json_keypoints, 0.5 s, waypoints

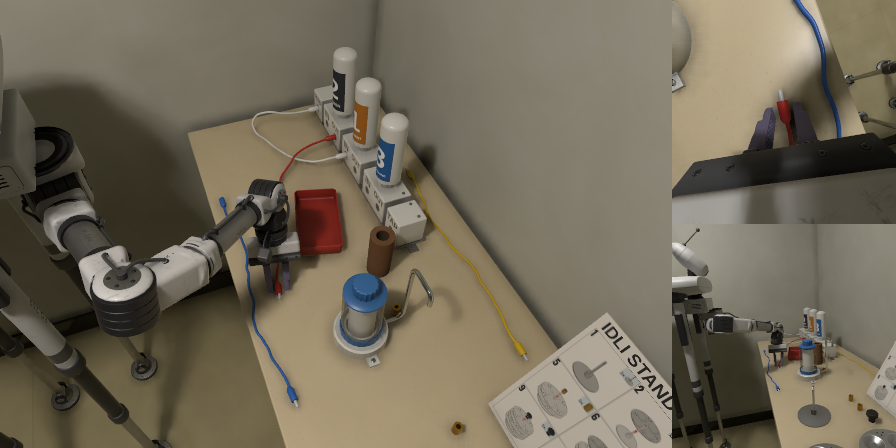R 606 -208 15, -8 -37 -92, -98 20 0, 26. Base. Camera 487 -820 968, 25 59 -77, 93 -37 2
{"arm": {"points": [615.4, -163.5, 125.9, 628.9, -212.8, 14.9, 583.5, -203.5, 14.9]}, "base": [0.0, 0.0, 0.000]}

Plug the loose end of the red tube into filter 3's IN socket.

{"arm": {"points": [617.8, -162.1, 131.6, 617.9, -209.4, 20.9, 598.3, -205.3, 20.9]}, "base": [0.1, 0.0, 0.000]}
